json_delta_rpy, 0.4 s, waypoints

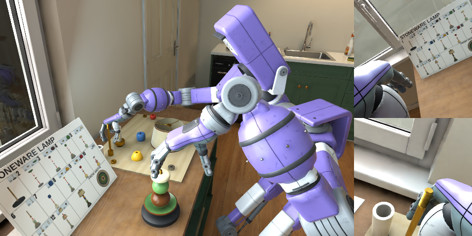R 607 -412 94, 19 24 -95, 77 -64 0, 36, tips 15 22 124, 24 72 125, 6 72 125, -10 40 66. L 493 230 362, 0 0 -100, -91 42 0, 96, tips 15 12 123, 21 -106 124, 4 -106 125, -13 -107 122. Base. Camera 675 669 722, -31 -84 -44, -94 34 3

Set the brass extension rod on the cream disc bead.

{"right": {"position": {"x": 0.4, "y": 0.0, "z": -62.8}, "thumb": {"thumb_x": 0.1, "thumb_y": 0.3, "thumb_z": 0.1}, "index": {"index_x": 0.0, "index_y": 0.3, "index_z": -0.1}, "middle": {"middle_x": 0.0, "middle_y": 0.4, "middle_z": 0.0}, "ring": {"ring_x": 0.0, "ring_y": 0.0, "ring_z": -0.4}}, "left": {"position": {"x": 0.0, "y": 0.1, "z": -0.3}}}
